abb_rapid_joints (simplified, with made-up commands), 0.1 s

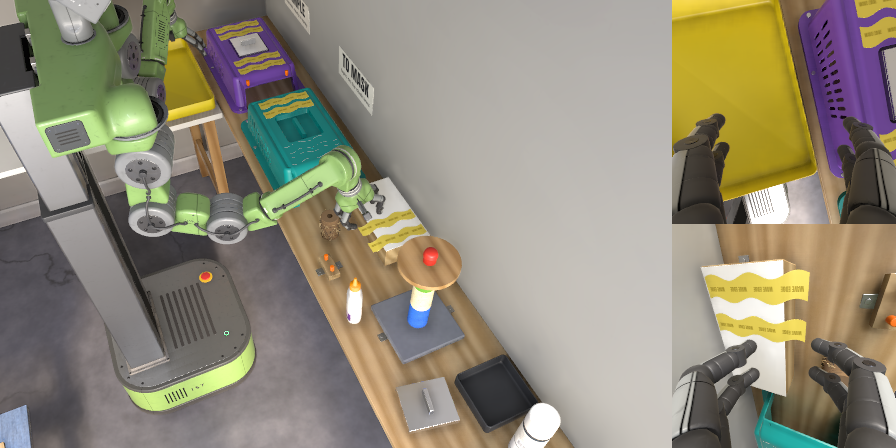R joints 17 -8 65 67 143 136 -64, 557 -283 117, 34 14 -93, -94 0 -34, 60, tips 19 -38 146, 18 39 147, -18 37 147, -18 -38 146. L joints 60 -20 83 67 117 151 -138, 298 576 160, 14 23 -96, 96 -26 8, 126, tips 18 74 147, 18 -74 147, -18 -74 147, -18 74 147. Torso joints 570. Base. Camera 79 -1172 1256, 27 59 -76, 91 -41 0
T_ROB_R: MoveAbsJ [17.1,-8.1,65.5,67.1,142.6,136.4,-64.0], v10, fine, tool0;
T_ROB_R: g_MoveTo 60.1;
T_ROB_R: Set_thumb [18.6,-37.6,146.4];
T_ROB_R: Set_index [18.4,38.5,146.7];
T_ROB_R: Set_middle [-18.4,37.4,146.9];
T_ROB_R: Set_ring [-18.4,-38.0,146.4];
T_ROB_L: MoveAbsJ [60.5,-19.6,82.9,66.6,117.5,151.3,-137.7], v10, fine, tool0;
T_ROB_L: g_MoveTo 126.1;
T_ROB_L: Set_thumb [18.4,74.0,146.6];
T_ROB_L: Set_index [18.4,-74.1,146.5];
T_ROB_L: Set_middle [-18.4,-74.1,146.5];
T_ROB_L: Set_ring [-18.4,74.1,146.5];
Set_torso [569.5];
Set_base [0.0,0.0,0.0];

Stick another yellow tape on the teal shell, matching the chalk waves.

T_ROB_R: MoveAbsJ [16.7,-7.9,60.3,68.7,146.3,130.4,-60.3], v300, fine, tool0;
T_ROB_R: g_MoveTo 60.0;
T_ROB_R: Set_thumb [18.6,-37.7,146.4];
T_ROB_R: Set_index [18.4,38.6,146.9];
T_ROB_R: Set_middle [-18.4,37.7,146.9];
T_ROB_R: Set_ring [-18.4,-38.3,146.4];
